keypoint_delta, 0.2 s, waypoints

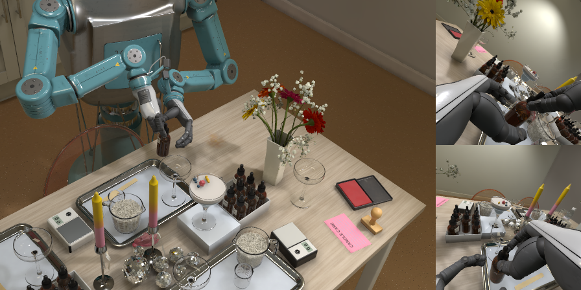R -64 1061 1232, 39 92 1, 8 -3 -100, 7, tips 15 32 124, 16 63 125, 7 44 63. L -51 1105 1257, -46 17 -87, -89 -18 43, 62, tips 15 -8 124, 21 -85 125, 4 -85 125. Camera 1987, 6 67 74, 100 -9 0

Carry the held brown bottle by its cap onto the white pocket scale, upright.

R474494475506498486502499500t502517494i502483494m500500500 L510496520495499502503500498t500500500i500500500m500500500
